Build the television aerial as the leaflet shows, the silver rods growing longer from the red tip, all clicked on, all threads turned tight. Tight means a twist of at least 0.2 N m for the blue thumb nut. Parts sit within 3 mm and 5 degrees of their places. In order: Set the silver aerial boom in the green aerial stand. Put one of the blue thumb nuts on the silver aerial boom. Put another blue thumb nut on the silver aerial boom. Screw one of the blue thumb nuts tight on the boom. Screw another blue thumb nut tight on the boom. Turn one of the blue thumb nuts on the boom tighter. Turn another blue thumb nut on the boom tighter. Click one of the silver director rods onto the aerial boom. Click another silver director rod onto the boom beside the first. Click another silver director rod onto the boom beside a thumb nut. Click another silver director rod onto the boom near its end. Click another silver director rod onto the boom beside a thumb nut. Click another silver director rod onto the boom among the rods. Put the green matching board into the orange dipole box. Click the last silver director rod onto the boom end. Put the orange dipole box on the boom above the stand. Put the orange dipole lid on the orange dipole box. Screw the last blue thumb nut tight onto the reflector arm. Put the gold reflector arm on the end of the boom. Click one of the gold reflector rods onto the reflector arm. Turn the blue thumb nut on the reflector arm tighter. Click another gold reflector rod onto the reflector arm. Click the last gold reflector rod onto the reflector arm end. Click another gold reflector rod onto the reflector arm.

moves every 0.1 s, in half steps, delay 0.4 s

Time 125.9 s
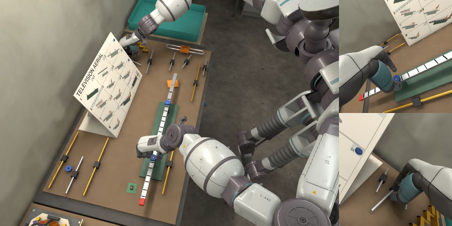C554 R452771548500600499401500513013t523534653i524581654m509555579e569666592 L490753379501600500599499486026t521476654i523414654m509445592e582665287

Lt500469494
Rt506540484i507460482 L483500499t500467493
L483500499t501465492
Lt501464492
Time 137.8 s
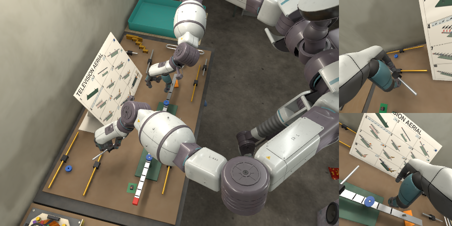C554 R495749477500600499407500537039t521517653i521598655m508554593e549662576 L452747388499600499598501522014t521465653i523418654m509444579e556664311

R480512607503536501500 L569498538501538497500e522494478
R480510607502536499500 L567494539501538497500e518492483
R483512608502538499500 L567496542501538497500e516492484
R482510606501538502500 L567496542502538499500e513492487
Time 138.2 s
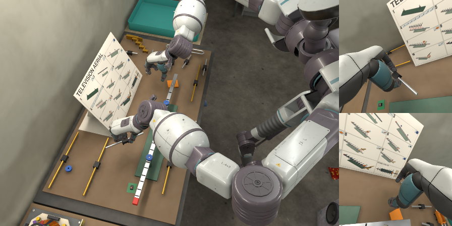C554 R492752501500600499421501562039t521517653i521598655m508554593e559663585 L467746397499600499600501494014t521465653i523418654m509444578e561662304

R481512602501536502500 L565496543502538499500e512490488
R485520593502532499500 L564500541501536497500e508494493
R490530569502526499500 L555508537501532497500e502496499
R493538544502522499500 L542516528502528499500
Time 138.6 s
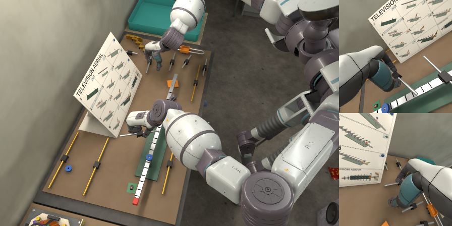C554 R488754524500600499442501581039t521517653i521598655m508554593e567664591 L481745405499600499594501466014t521465653i523418654m509444578e565660301

R496540521 L524526516502520499500
R496528505501504502500 L509524507501510497500
R500516500 L503516501501504497500
hold
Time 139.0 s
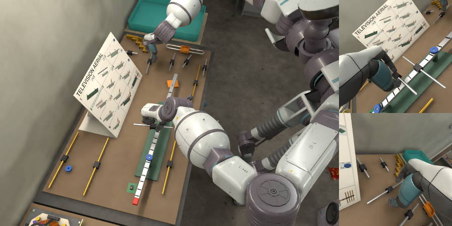C554 R485759542501600499462501592039t521517653i521598655m508554593e570666593 L494746414499600499583500444014t521465653i523418654m509444578e566660300

R502500499 L500500500
hold
hold
hold
